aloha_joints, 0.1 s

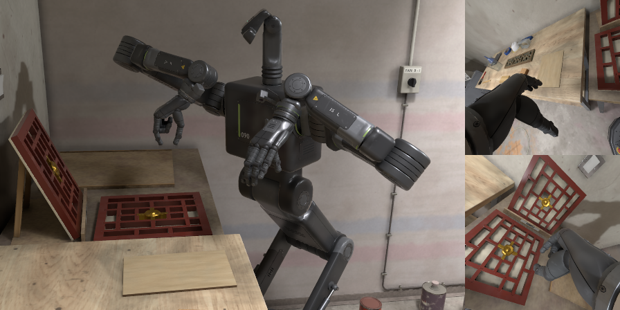R joints 126 32 -92 135 96 -110 137, 322 -132 1079, 1 0 -100, 78 -63 0, 16, tips 15 25 124, 15 69 126, 6 43 74, -10 40 66, -21 39 59. L joints 76 69 -37 142 80 -104 63, 337 255 1081, 0 0 -100, -100 0 0, 96, tips 15 12 123, 21 -106 124, 4 -106 125, -13 -107 122, -28 -104 102. Torso joints 275. Base. Camera 1240 1021 1497, -69 -66 -30, -70 72 2
[1.334, 1.196, -0.653, 2.473, 1.395, -1.815, 1.107, 1.00, 0.015, 0.012, 0.123, 0.021, -0.106, 0.124, 0.004, -0.106, 0.125, -0.013, -0.107, 0.122, -0.028, -0.104, 0.102, 2.191, 0.554, -1.603, 2.361, 1.670, -1.912, 2.394, 0.17, 0.015, 0.025, 0.124, 0.015, 0.069, 0.126, 0.006, 0.043, 0.074, -0.010, 0.040, 0.066, -0.021, 0.039, 0.059, 0.275, 0.000, 0.000, 0.000]

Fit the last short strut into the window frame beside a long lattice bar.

[1.331, 1.197, -0.654, 2.474, 1.392, -1.813, 1.107, 1.00, 0.015, 0.012, 0.123, 0.021, -0.106, 0.124, 0.004, -0.106, 0.125, -0.013, -0.107, 0.122, -0.028, -0.104, 0.102, 2.196, 0.558, -1.609, 2.365, 1.680, -1.906, 2.392, 0.17, 0.015, 0.024, 0.124, 0.015, 0.069, 0.126, 0.006, 0.043, 0.074, -0.010, 0.040, 0.065, -0.021, 0.039, 0.059, 0.276, 0.000, 0.000, 0.000]
